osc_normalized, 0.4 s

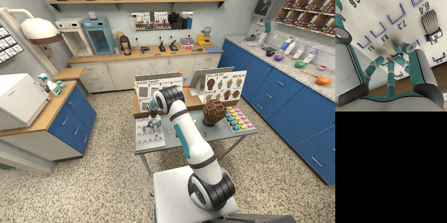R 629 175 38, 0 0 -100, 100 0 0, 92, tips 0 -119 127, 26 -8 147, 12 18 144, -13 18 147, -25 -8 146. Base. Head -11 48. Camera 19 174 906, 65 -13 -75, -19 -98 0

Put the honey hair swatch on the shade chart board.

[-0.122, -0.236, 0.235, -0.001, 0.003, 0.080, -0.21, 0.000, 0.000, 0.000, 0.000, 0.000, 0.000, 0.006, -0.053, -0.005, 0.000, 0.000, 0.000, 0.000, 0.000, 0.000, 0.000, 0.000, 0.000, 0.000, 0.000]
